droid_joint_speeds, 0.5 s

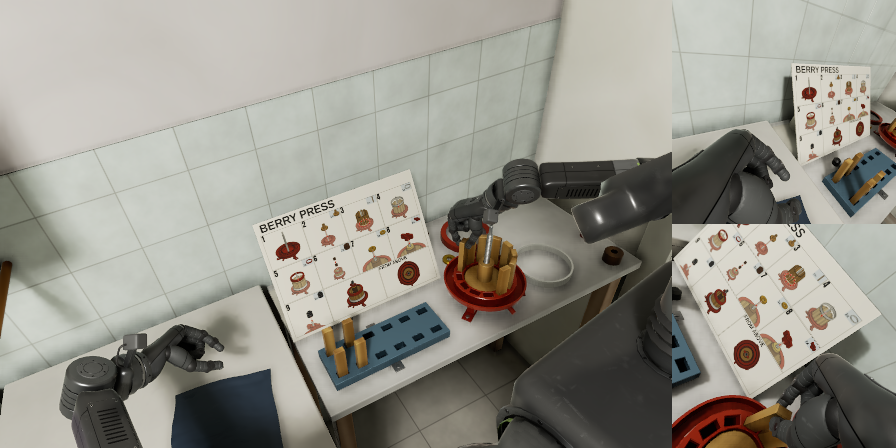R joints 77 62 -82 109 62 -56 33, 497 -245 145, -1 -1 -100, 94 35 -1, 1, tips 15 35 124, 16 57 126, 7 45 63, -10 43 56, -22 42 51. L joints 65 60 -62 58 133 -74 -20, 520 358 191, -29 -69 -67, -92 38 0, 11, tips 15 -28 124, 15 -66 126, 6 -43 74, -10 -40 66, -22 -39 59. Torso joints 318. Base. Camera -66 387 883, 69 -37 -62, -54 -83 -10

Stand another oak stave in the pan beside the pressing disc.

[-0.05, -0.01, -0.01, -0.01, -0.05, 0.04, 0.02, 1.00, 0.000, 0.000, 0.000, 0.000, 0.000, 0.000, 0.000, 0.000, 0.000, 0.000, 0.000, 0.000, 0.000, 0.000, 0.000, 0.00, 0.00, 0.00, 0.00, 0.00, 0.00, 0.00, 0.88, 0.000, 0.000, 0.000, 0.000, 0.000, 0.000, 0.000, 0.000, 0.000, 0.000, 0.000, 0.000, 0.000, 0.000, 0.000, 0.000, 0.000, 0.000, 0.000]
